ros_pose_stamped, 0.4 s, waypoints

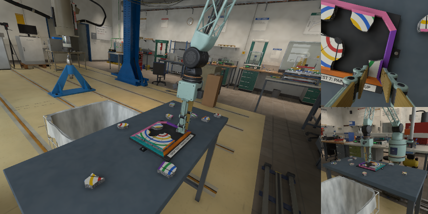R 710 -53 893, 0 0 -100, 12 -99 0, 35. Camera 423 563 1258, 54 -75 -37, -78 -62 9
pose: {position: {x: 0.7100, y: -0.0529, z: 0.8926}, orientation: {x: -0.998, y: -0.059, z: 0.001, w: 0.001}}
gripper: {position: 0.0354}

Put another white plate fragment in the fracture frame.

pose: {position: {x: 0.7090, y: -0.0617, z: 0.9226}, orientation: {x: -0.997, y: -0.081, z: 0.000, w: 0.001}}
gripper: {position: 0.0554}
